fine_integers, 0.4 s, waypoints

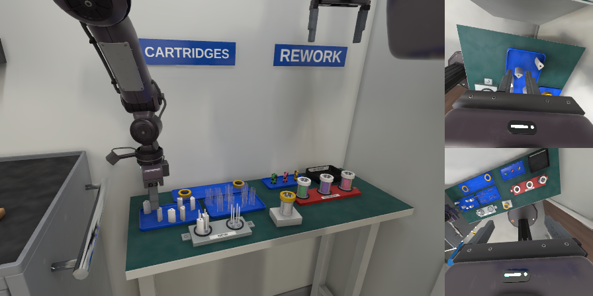R 443 30 496, 0 0 -100, 0 -100 0, 110. L 375 504 68, 0 0 -100, 95 30 -1, 28. Base. Camera -216 367 439, 94 -8 -34, -8 -100 2
44298,2970,49603,31395,-1,-18,11000,37480,50413,6760,-18608,-25305,95,2768,0,0,0

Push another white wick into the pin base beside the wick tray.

44312,2988,49605,31396,-3,-38,11000,37577,50295,3200,-18574,-25337,27,2768,0,-3,3
